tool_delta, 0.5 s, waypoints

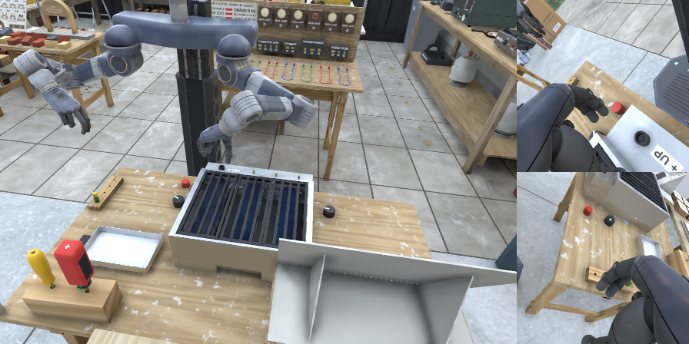R -612 586 997, 0 100 0, 88 0 -48, 56, tips 15 11 124, 24 82 125, 6 82 125, -10 40 66, -21 39 59. L -110 589 849, 0 100 0, 88 0 -48, 66, tips 15 -6 125, 24 -87 126, 6 -87 125, -10 -40 66, -21 -39 60. Base. Camera 761, 2 61 79, 100 -4 0

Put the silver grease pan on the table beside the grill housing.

R500498501500500500499t500500500i500500500m500500500r500499499l500500500 L500498499500500500530t497522497i499476493m500483497r499498517l501503507 B500500500
